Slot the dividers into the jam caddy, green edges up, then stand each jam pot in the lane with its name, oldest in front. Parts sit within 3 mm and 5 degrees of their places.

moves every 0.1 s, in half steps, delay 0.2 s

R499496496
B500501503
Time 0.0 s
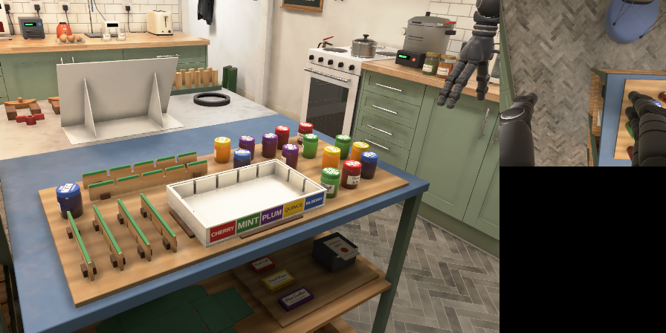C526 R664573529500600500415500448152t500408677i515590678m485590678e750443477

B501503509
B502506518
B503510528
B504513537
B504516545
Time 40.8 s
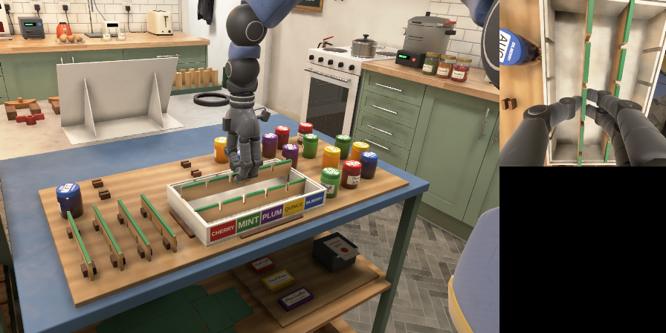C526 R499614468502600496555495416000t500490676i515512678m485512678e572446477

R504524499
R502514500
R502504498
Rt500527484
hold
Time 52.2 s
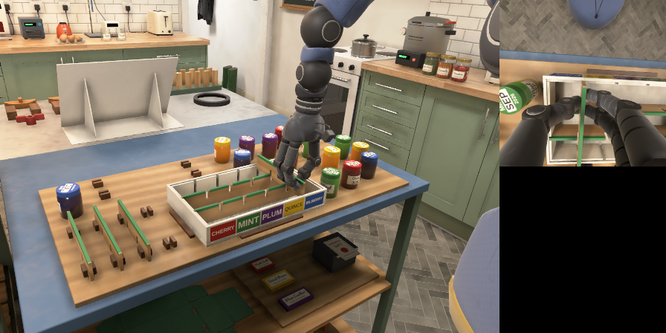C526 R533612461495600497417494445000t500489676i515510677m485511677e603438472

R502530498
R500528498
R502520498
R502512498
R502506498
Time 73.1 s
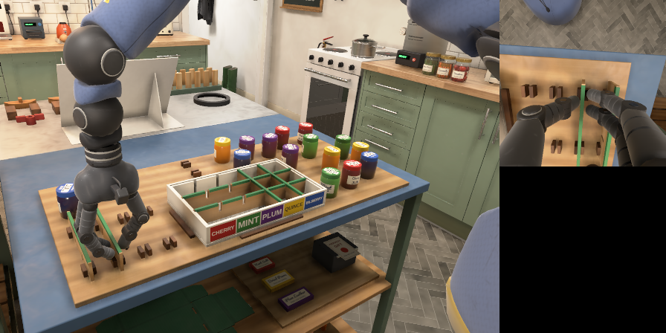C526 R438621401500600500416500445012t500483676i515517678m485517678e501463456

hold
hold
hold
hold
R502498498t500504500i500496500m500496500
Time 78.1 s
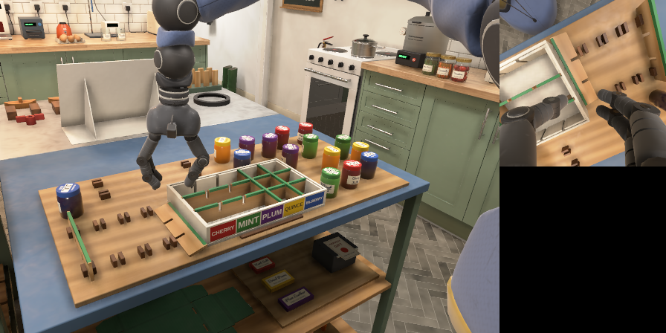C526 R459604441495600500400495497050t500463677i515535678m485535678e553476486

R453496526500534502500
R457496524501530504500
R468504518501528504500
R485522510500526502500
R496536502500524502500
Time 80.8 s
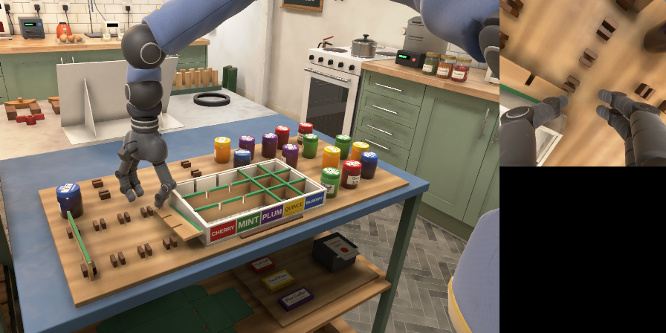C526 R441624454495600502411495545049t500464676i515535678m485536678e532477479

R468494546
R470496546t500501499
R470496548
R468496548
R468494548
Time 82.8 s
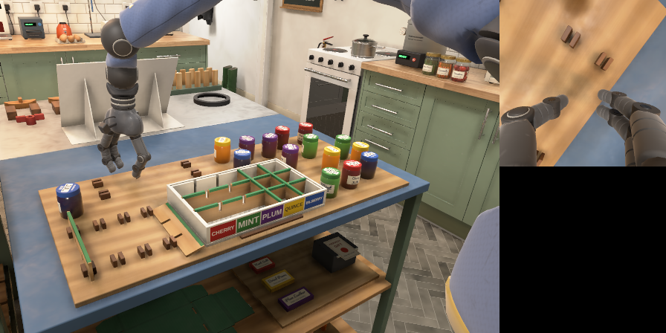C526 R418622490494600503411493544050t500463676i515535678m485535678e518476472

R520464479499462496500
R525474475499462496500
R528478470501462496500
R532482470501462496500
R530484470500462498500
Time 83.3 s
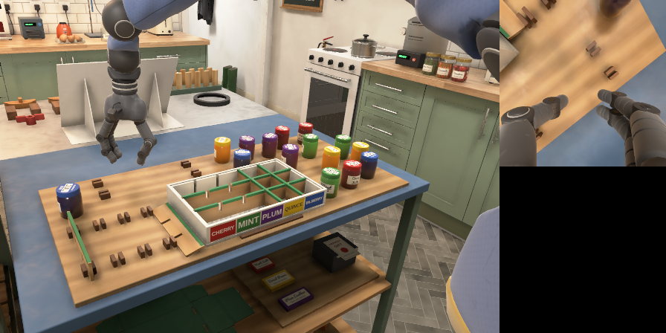C526 R422612486495600501401495515050t500463676i515535678m485535678e522469472

R530484468500462498500
R532486468499462496500
R532484468499460496500
R530484468499462496500
R530484470501462496500
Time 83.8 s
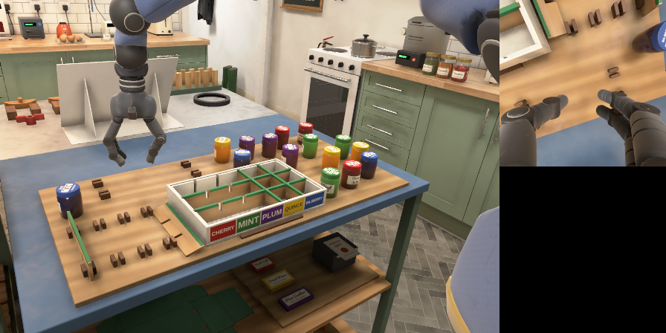C526 R431608477497600500403498476050t500463676i515535678m485535678e528461472

R530486470499464496500
R525490477500472498500
R514492484500482498500
R509494491500492498500
hold
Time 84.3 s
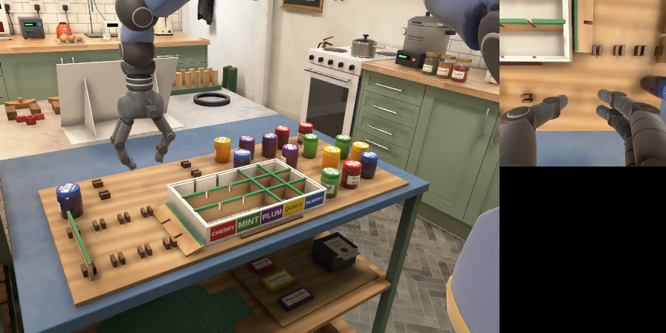C526 R438606470499600500415500447050t500463676i515535678m485535678e530456471

R502496500
hold
hold
hold
R506498485500514502500
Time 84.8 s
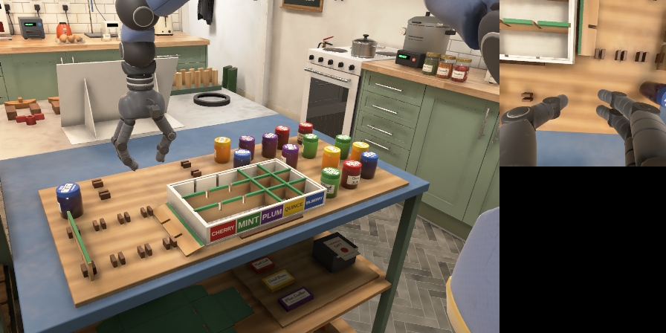C526 R438606469500600500416500445050t500463676i515535678m485536678e530456471

R509498475500530502500
R512500470500536502500
R512500470500538502500
R512500468499538504500
R514500468499538504500
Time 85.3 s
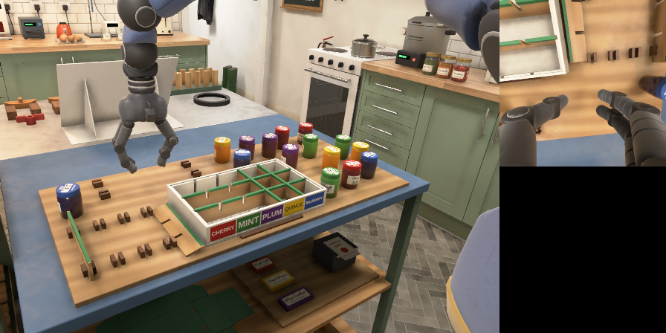C526 R440606464499600500405499468050t500463676i515535678m485536678e533459473

R514500470500538502500
R512500468500538502500
R512502468500538502500
R512502470498538502500
R513504472498538502500
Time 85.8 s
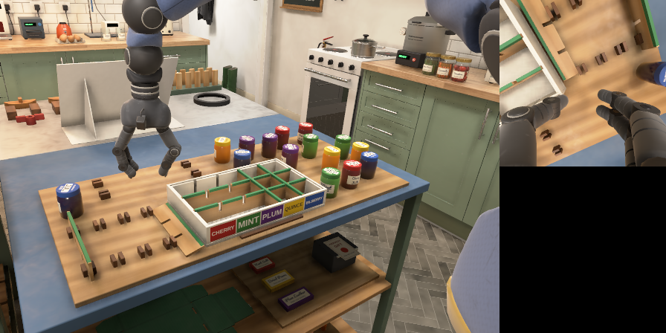C526 R443607456496600501400496503050t500463676i515535678m485535678e537463477

R511508472500536502500
R509516477501536504500
R508522481501536504500
R506528487498528502500
R503534492498518500500
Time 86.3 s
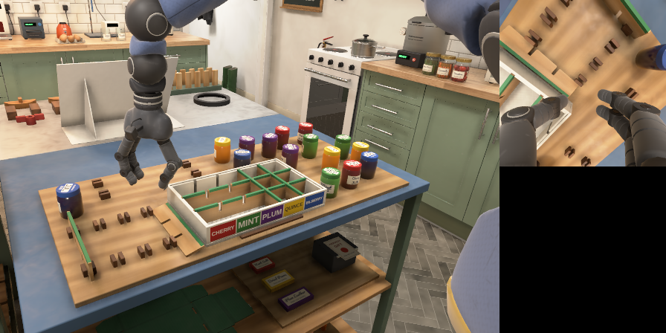C526 R445611450494600503406494534050t500463676i515535678m485535678e538466478

R503542496
R502544498500502502500
R502534500
R502520498
R502512498
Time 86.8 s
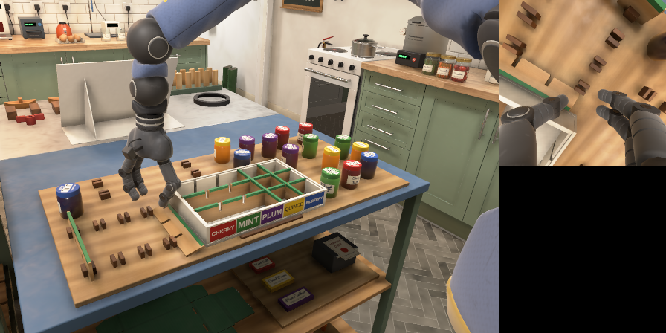C526 R445622449494600503411493545050t500463676i515535678m485536678e534472478

R502514498
R502514500
Rt500497502
hold
hold
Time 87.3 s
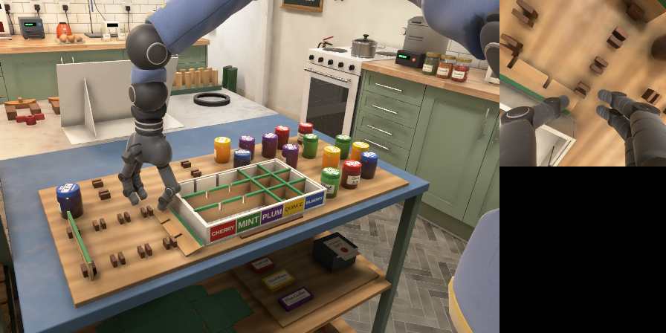C526 R445624449495600503411494545048t500465675i515535678m485535678e531472478

Rt500496503
Rt500495503
hold
Rt500494502
R506510501t500491502i500503500m500503500
R506490501t500480502i500512500m500512500
R508466499t500468500i500520500m500520500
R511438489502492504500t500463498i500522500m500522500
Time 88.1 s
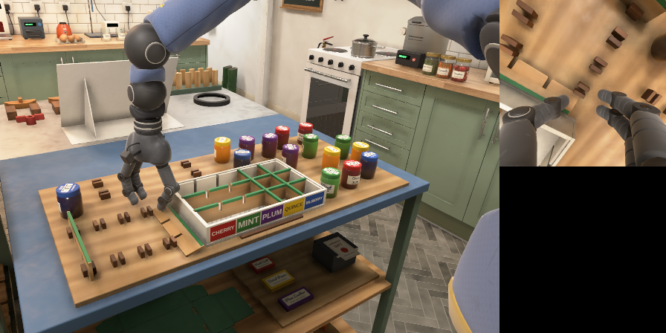C526 R444623449495600502411495545049t500465676i515536678m485536678e531472477

R515424472501484504500t500485498
R522442451501474504500t500500499
R528472436500464502500t500508500
R531490429500460502500e501486496
R531496429500460502500e499490496
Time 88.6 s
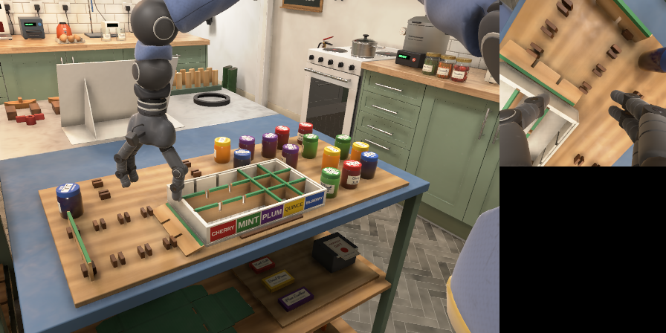C526 R447611444492600502407492535105t500432676i515559679m485559678e540469480

R531496429501462504500t500501500
R533496427501462504500
R535496425498462502500
R533498425498462502500
R533498427498460502500
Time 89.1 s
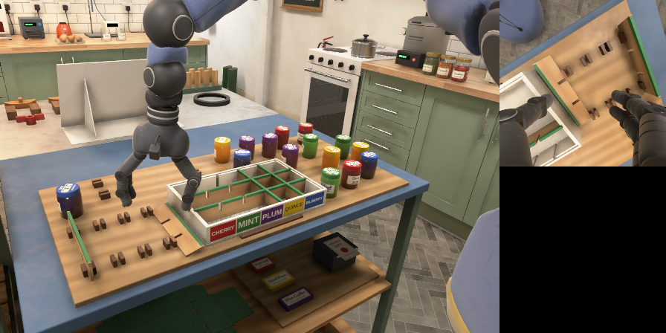C526 R455610425489599500401489498100t500437676i515560678m485560678e540465478

R533498427498460502500
R533502427498462502500
R532508431499462504500
R527526440499466504500
R522544453498474502500
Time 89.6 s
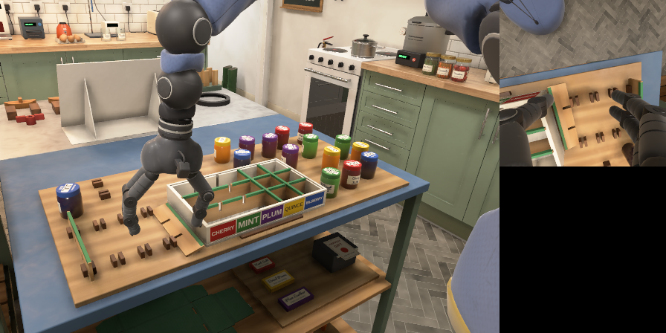C526 R464610405488599495408487463100t500437676i515560678m485560678e534462475

R513552472498486500500
R505548489
R502532498
R502516500
hold
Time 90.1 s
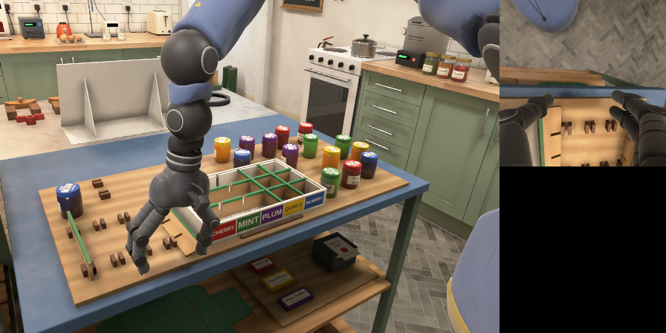C526 R468621395487599492417485446100t500437676i515560678m485560678e524466472

hold
hold
R502498498
hold
hold
R497498504
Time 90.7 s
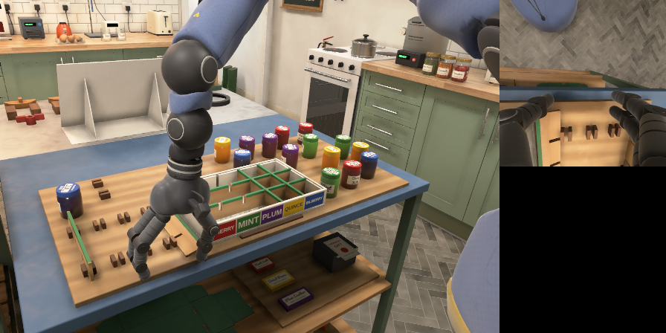C526 R468624395487599491417484446100t500437676i515560678m485560678e523467472

R493498511
R492498515
R490498517
R487498522
R481496529
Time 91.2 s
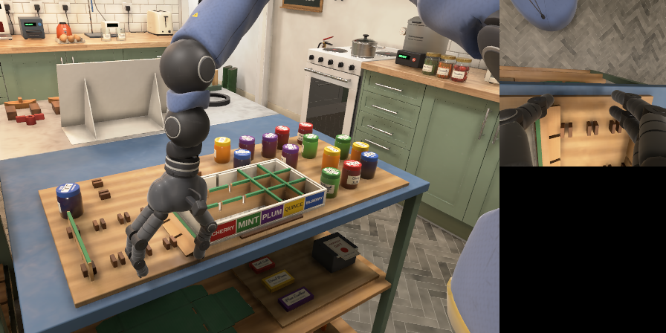C526 R466624398487599491417484446100t500437676i515560678m485560678e525468473

R477496537
R475498542
R473498544
R473496544
R473496542
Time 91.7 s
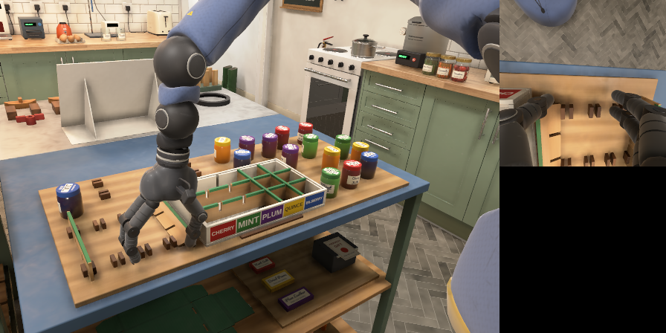C526 R460624408487599491417484446100t500437676i515560678m485560678e529469475

R473496542
R471496544
R473496542
R473498542
R473498542
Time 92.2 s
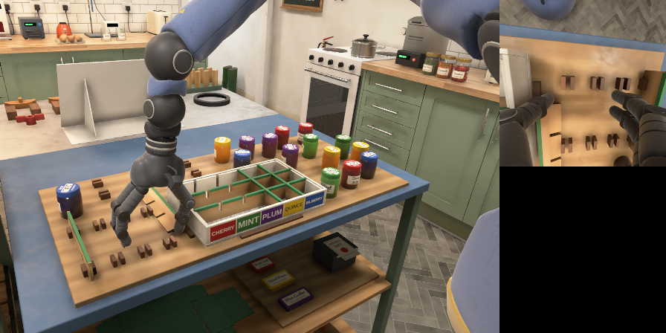C526 R452624420487599491417484446100t500437676i515560678m485560678e532470477

R473496544
R473496542
R473496540
R476496535
R481496529
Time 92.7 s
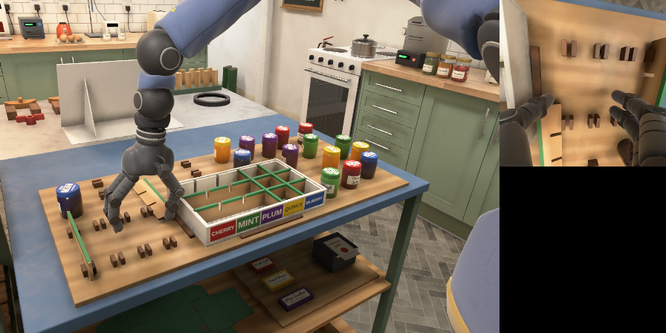C526 R444624432487599491417484446100t500437676i515560678m485560678e533471478

R488496520
R495496509
hold
hold
R501474496
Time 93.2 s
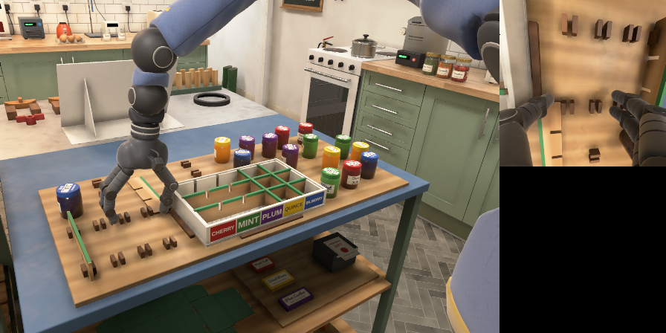C526 R440624438487599491417485446100t500437676i515560678m485560678e532471478

R502450498
R503428506504498498500
R502418518505498493500
R496438549507498491500
R490470582507500489500
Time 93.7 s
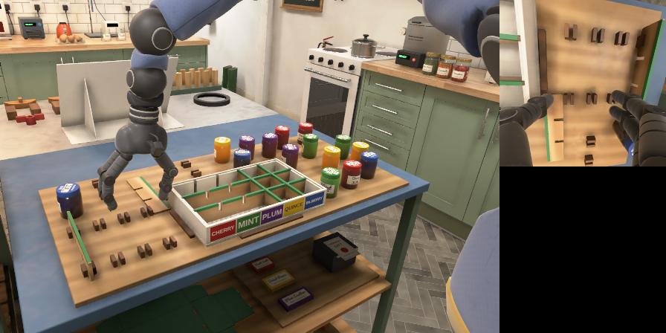C526 R440613439488599492418486445100t500437676i515560678m485560678e536467478

R490492598506500487500
R490500596507498489500
R492498578507498493500
R495496557507500495500
R501496536505500495500
